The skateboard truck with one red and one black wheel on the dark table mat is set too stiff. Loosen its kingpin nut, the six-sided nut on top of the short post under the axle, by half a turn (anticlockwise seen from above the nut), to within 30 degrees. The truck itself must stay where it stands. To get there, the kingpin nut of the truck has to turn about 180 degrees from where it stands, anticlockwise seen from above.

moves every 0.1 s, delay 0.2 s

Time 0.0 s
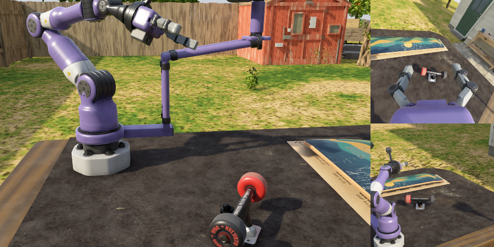C518 R501513424582530451463463415082

hold
R500501499499500502500
R501501497497499504500
R503503494493497509500
R505504491488495515500
R507507487484493522500
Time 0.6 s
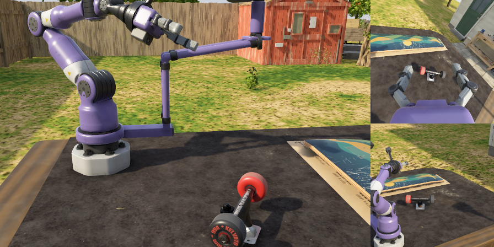C518 R502514423581532451466458416082

R508510484481490528500
R509512482479487531500
R509514481479484532500
R509516481481482532500
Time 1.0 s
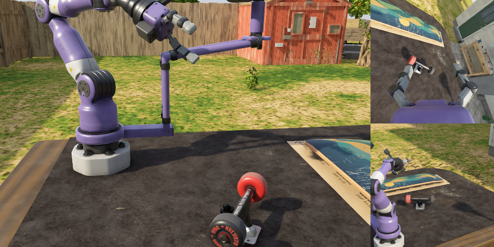C518 R505517417573548451497431428082

R508517481483481531500
R508519482484479530500
R508520483485477530500
R508522484487475530500
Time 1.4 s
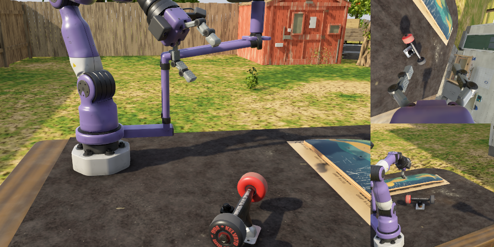C518 R509525408559566454549425456082

R508523484489474529500
R507524485491473528500
R506526486493471527500
R505528487495470526500
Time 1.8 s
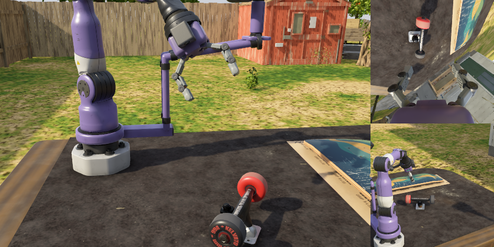C518 R513534401542581460588452495082

R504529488496469525500
R504530490498468524500
R503531491500468523500
R502531492502468521500
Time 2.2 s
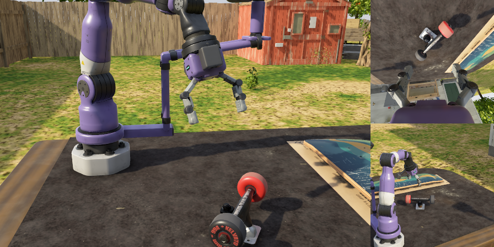C518 R515547396523592469591490540082

R501529493504470518500
R500525495504474515500
R499521497504479511500
R500515499503485507500
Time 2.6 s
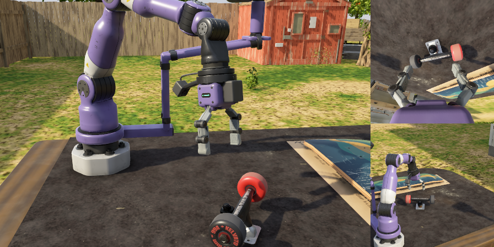C518 R516560392506598481563511577082

R500509499502491504500
R500505500501495503500
hold
R500500500
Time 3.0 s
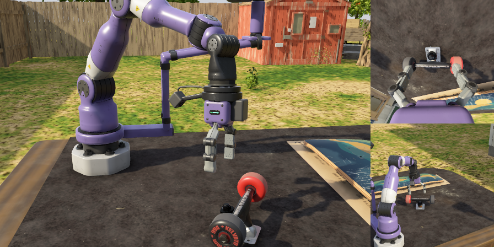C518 R515566391499599485545513589082

hold
R500500500500500500460
R500502499500500500460
R501505498500500500460
R502511497
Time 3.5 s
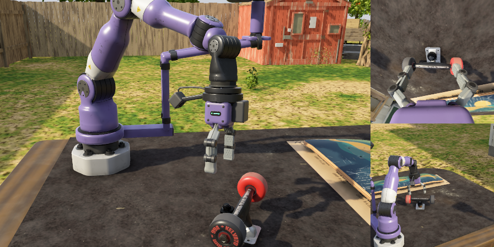C518 R515567391499599485544514589082

R503517494500500500460
R503522493500500499460
R504522493500500499477
R503519494
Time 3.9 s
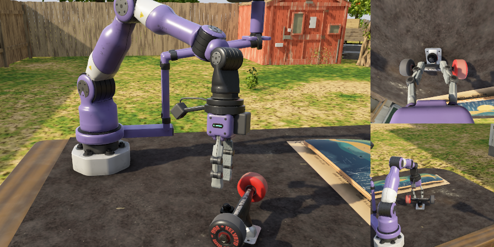C518 R516573389498599486544514589041

R501513496
R500509498
R500507499
R501504500
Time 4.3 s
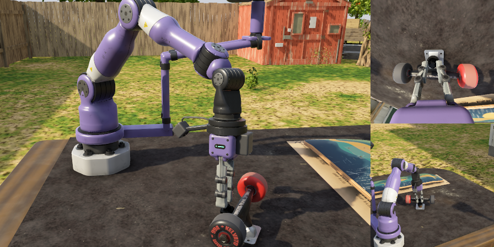C518 R517580387499599486544513589020

hold
R500501500
R500500500500500500480
hold
hold
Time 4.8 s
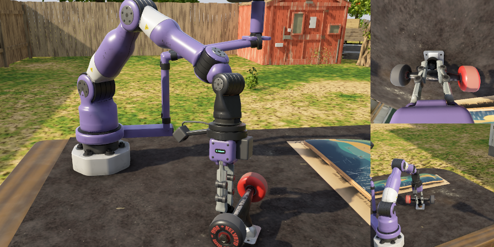C518 R518582387499599486544513589020

hold
hold
hold
R500503500
R499505501
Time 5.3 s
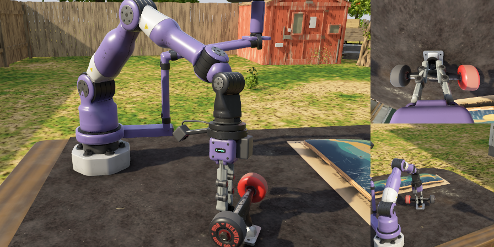C518 R518581387500599486544513589014

R498508502
R497511503
R496512504
hold
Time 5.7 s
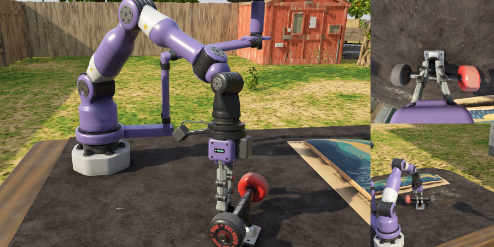C518 R517581387500599485544513589014

hold
R496515504
R496516504501499503500
R496517503500496504500
R496517503500491504500
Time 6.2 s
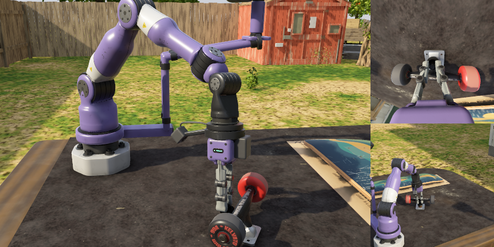C518 R517581387502599484544514589014

R500500500500500500500
R500500500500503500500
hold
hold
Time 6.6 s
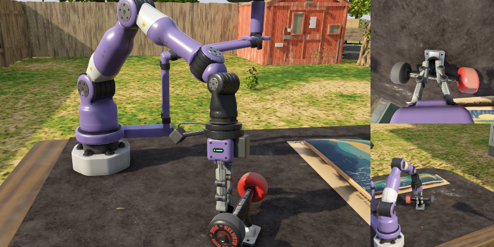C518 R517581387502599483541515590014

hold
R500501500
R500505501501499502500
R499509502502500503500
R498512504502500503500
R497515504
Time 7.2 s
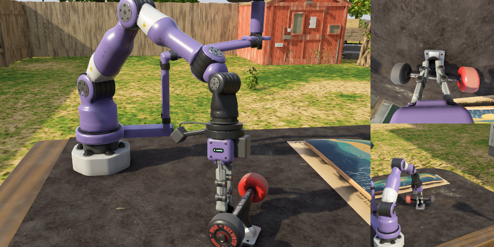C518 R517581387501599483542515589014

hold
hold
hold
R497515503502498502500
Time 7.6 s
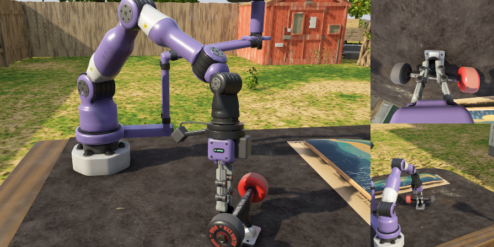C518 R517581387501599483542515589014

R497515503501495503500
R497515503500491504500
R497515503498486504500
R497515503497482505500
R497515503497481506500
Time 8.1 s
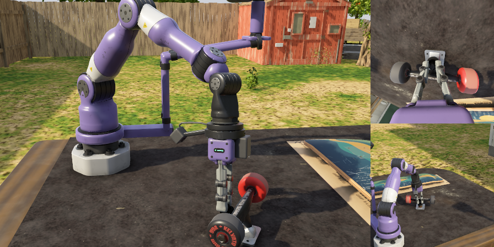C518 R517581387501598482538516591014

R497515503497482505500
R497516503498484505500
R496516503498487505500
R496516503499492504500
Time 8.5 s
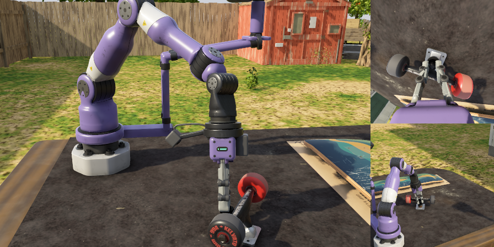C518 R517581387503597476515523596015

R496516503501496504500
hold
hold
R497513502503502503500
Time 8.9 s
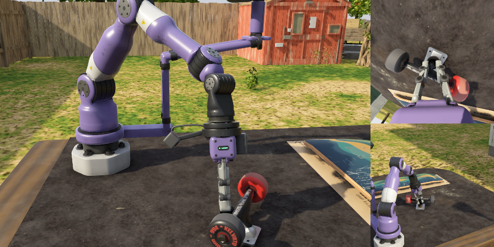C518 R517581387505596473504527596015

R498510502503505503500
R499507501503505502500
R500504501502502501510
R500504501501501501505
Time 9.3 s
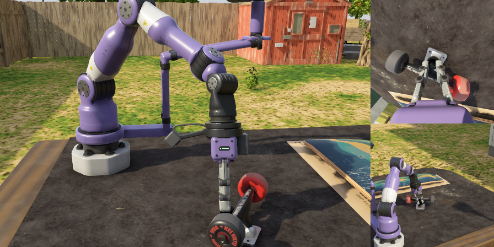C518 R517581387502597475508525597015

hold
hold
hold
hold
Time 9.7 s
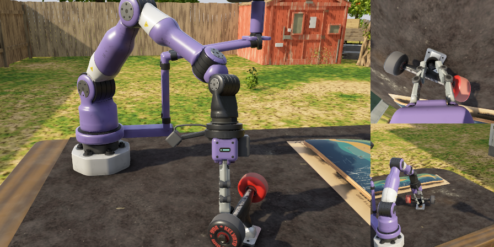C518 R517582387501597476509523597025

R500501500500500500497
R500499500501504500500
R501497500502508499500
R501497500503511498500
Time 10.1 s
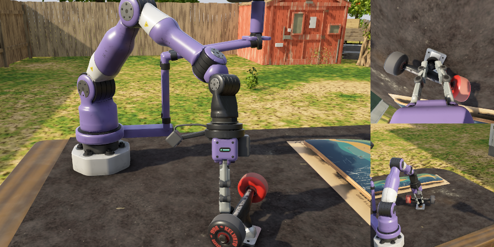C518 R517582387501597476510523597019

R500498500503513498500
R500499500503514499500
R500500500504513499500
R500500500503512498500
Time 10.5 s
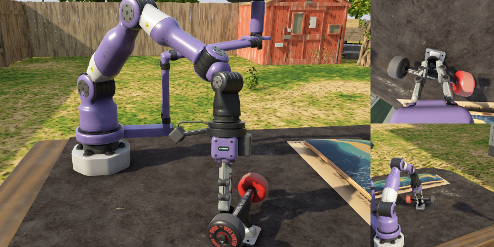C518 R518581387499598481527519594019

R501500500502509498500
R501501499501505499500
R501503499
hold
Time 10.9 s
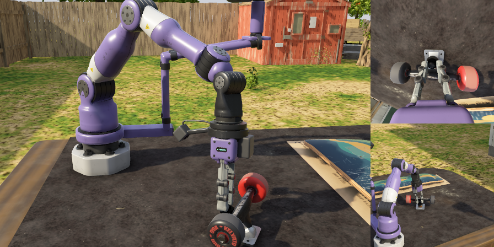C518 R518581387499599485542514589019

hold
R500502500500500500481
hold
hold
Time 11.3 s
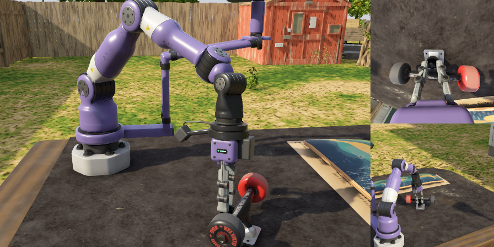C518 R518581387499599485543514589019

hold
hold
hold
hold
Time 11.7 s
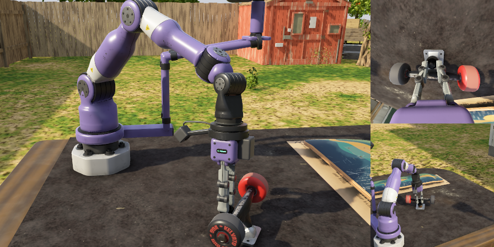C518 R518581387499599486543513589017

R498506501
R497510501
R496513502
R495515502501499502500
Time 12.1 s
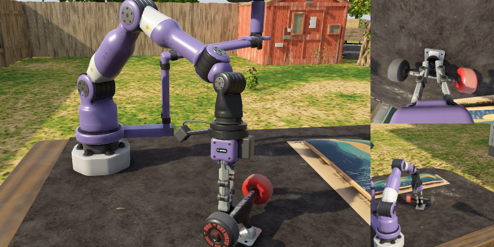C518 R518581387500599485543514589014

R495516502500493503500
R495516502498487504500
R495516502496483505500
R495516501497483506500
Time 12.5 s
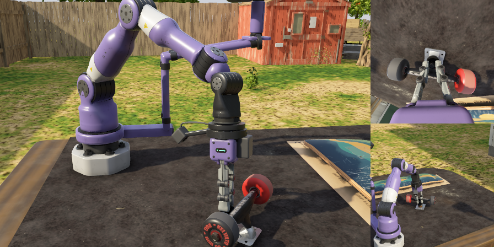C518 R518581387502598483538515591014

R495516501498489505500
R495516501500495504500
hold
hold
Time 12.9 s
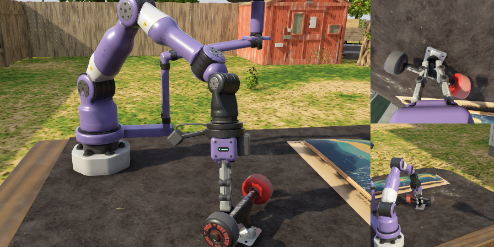C518 R518581387503597478521521595015

R497513502500503504500
R499509502500507504500
R500506502
R500504501500502502510
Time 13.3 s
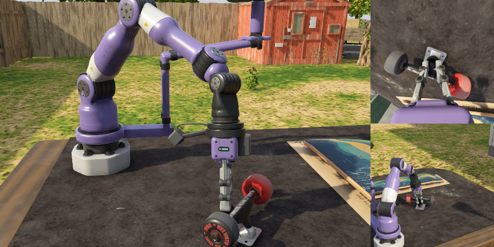C518 R518581387501597478523522595015

R500504501500501502505
hold
hold
hold
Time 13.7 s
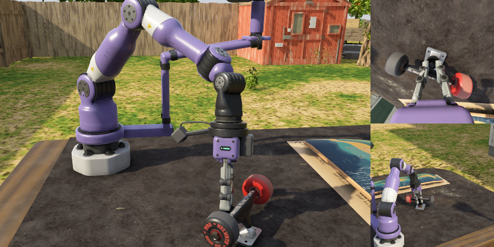C518 R518581387498598478526522594015

hold
R499502500
R499500500500502500500
R498498500501504500500
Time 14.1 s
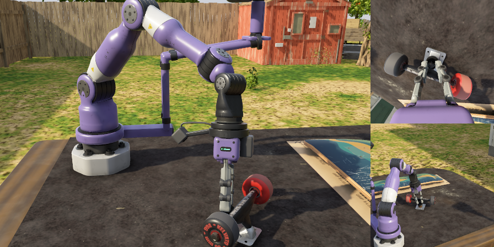C518 R518582387498598478526522594020

R499497500501506499500
R500498500501507499500
R500500500502506499500
R500501499502505499500
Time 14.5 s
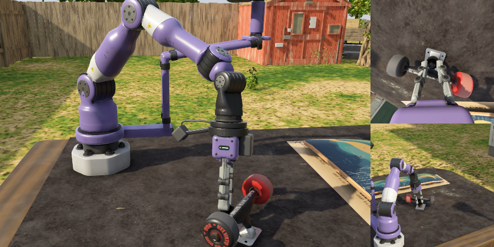C518 R518581387498598479533520592020

R501502499
R501503500500501500500
hold
hold
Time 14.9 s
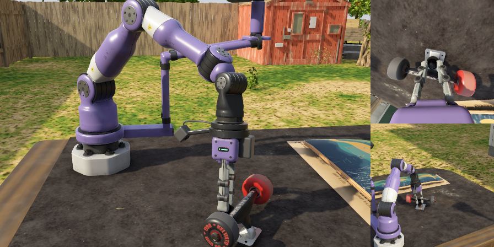C518 R518581387497598481538518591020

R500501499500500500480
hold
hold
R500500500
hold
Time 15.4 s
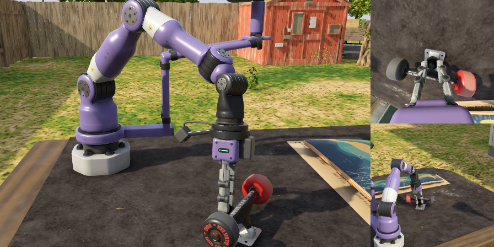C518 R518582387497598482539518590020

hold
R500501500
R499504501
R498507501
R497510502
